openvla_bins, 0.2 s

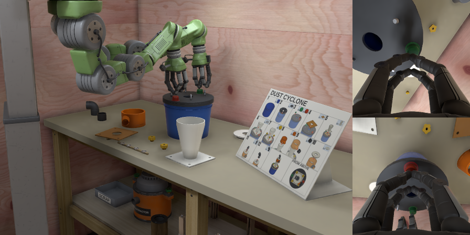R 5 -119 1841, 9 92 38, -78 -17 60, 0, tips 18 -4 146, 18 7 147, -18 5 147, -18 -6 147. L 126 -152 1964, 13 97 21, 48 -25 84, 0, tips 18 3 145, 18 -8 147, -18 -5 146, -18 6 146. Base. Camera 594, 0 -96 -27

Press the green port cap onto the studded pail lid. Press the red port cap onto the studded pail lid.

128 128 128 128 128 128 0 128 123 131 128 135 131 128 135 132 128 121 132 128 129 128 128 128 128 0 128 132 131 128 121 132 128 121 131 128 136 132 128 128 128
